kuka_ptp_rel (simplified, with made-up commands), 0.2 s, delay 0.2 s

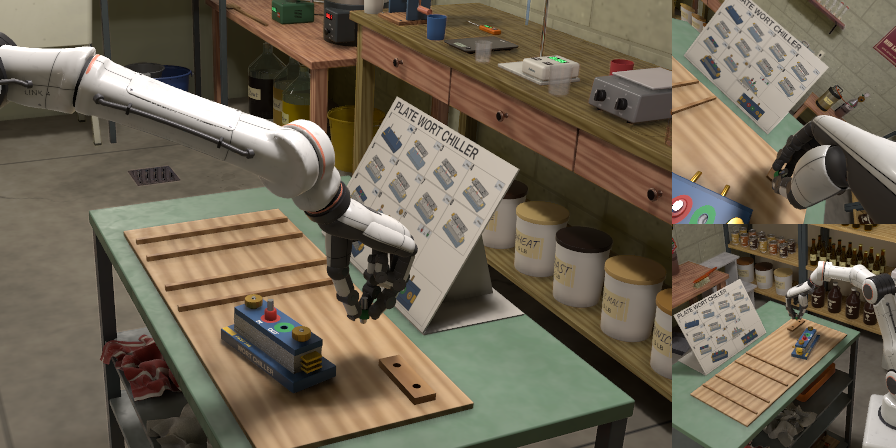R joints 49 30 79 17 52 -67, 595 -470 122, 0 0 -100, 98 -22 0, 6, tips 21 53 176, 34 81 178, 8 81 177, -14 60 80, -31 59 73. Torso joints 459. Base. Camera -363 -1322 806, 66 63 -40, 70 -72 3

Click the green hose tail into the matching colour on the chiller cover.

PTP_REL {A1 0.05, A2 -6.24, A3 7.73, A4 1.73, A5 -1.34, A6 -1.30}
GRIP(0.0)
